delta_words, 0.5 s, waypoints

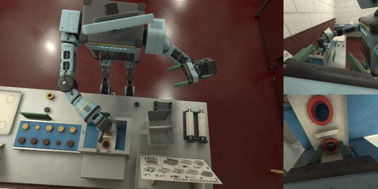R -121 1353 343, 1 99 11, -100 1 6, 52. L 241 985 544, -96 18 -22, -16 28 94, 110. Base. Camera 1506, 7 91 40, 100 -7 0

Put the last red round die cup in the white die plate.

R down 1 tipaway 0 open 16 L right 0 close 36 B500500500
